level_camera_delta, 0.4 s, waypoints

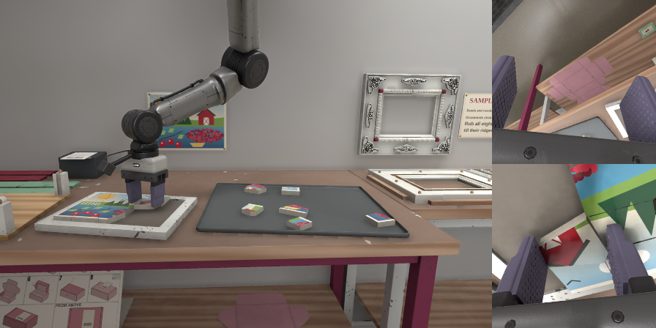R -236 252 755, 0 100 0, -93 0 37, 55. L -257 16 270, 0 100 0, -70 0 71, 94. Base. Camera 292, 0 21 98, 100 -1 0

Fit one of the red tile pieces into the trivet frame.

R500500500500500500515 L500500500 B500500500
